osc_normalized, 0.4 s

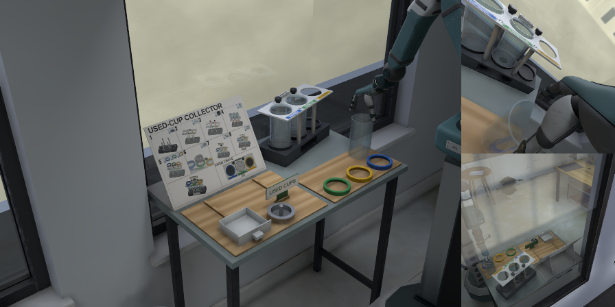R -42 -472 184, 0 0 -100, -24 -97 0, 96, tips 15 -12 123, 21 105 124, 4 106 125. Base. Camera 1557 540 1077, -58 -64 -50, -73 68 -3

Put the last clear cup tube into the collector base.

[0.000, 0.000, -0.100, 0.000, 0.000, 0.000, -1.00, 0.000, 0.000, 0.000, 0.000, 0.000, 0.000, 0.000, 0.000, 0.000, 0.000, 0.000, 0.000]
